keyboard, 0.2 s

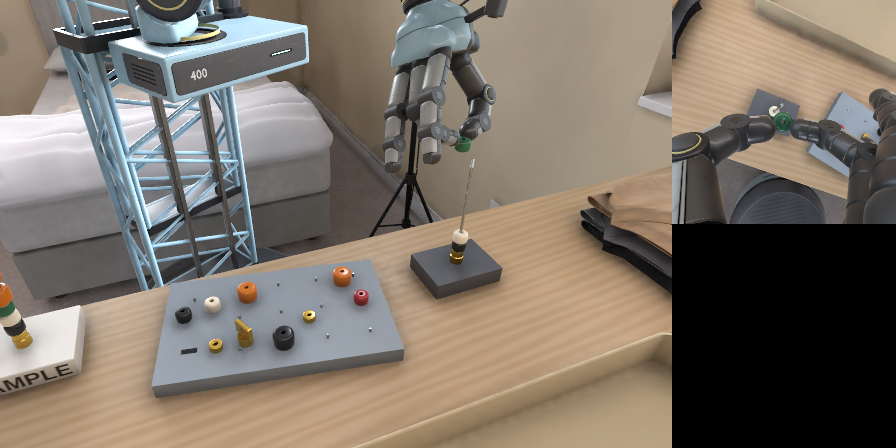R 161 249 560, 26 85 -47, -77 -11 -63, 13, tips 0 -20 158, 30 96 176, 0 16 160, -30 99 175. Camera 466, -1 56 83, 100 2 0

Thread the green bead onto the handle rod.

> d1 s1 x13
